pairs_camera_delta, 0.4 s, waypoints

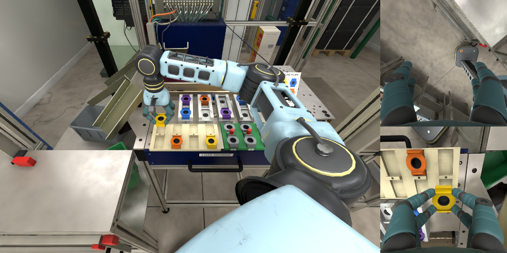R -111 -33 603, 0 67 75, -100 -1 0, 28, tips 19 -22 130, 19 22 131, -19 22 130, -19 -22 130. L -529 175 -82, 0 67 74, 74 -50 45, 112, tips 19 66 131, 19 -66 131, -19 -66 131, -19 66 131. Base. Head -42 48. Camera 505, 0 -67 -75

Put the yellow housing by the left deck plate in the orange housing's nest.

R: position x=+77 y=-29 z=+15 rotation rx=-0.1 ry=-0.1 rz=-0.2 grip=-15 thumb thumb_x=+0 thumb_y=+7 thumb_z=-2 index index_x=+0 index_y=-12 index_z=-3 middle middle_x=+0 middle_y=-10 middle_z=-3 ring ring_x=+0 ring_y=+10 ring_z=-3 | L: position x=+0 y=+0 z=+0 rotation rx=+0.0 ry=-0.1 rz=+0.0 | head pan=+0.1 tilt=-0.1
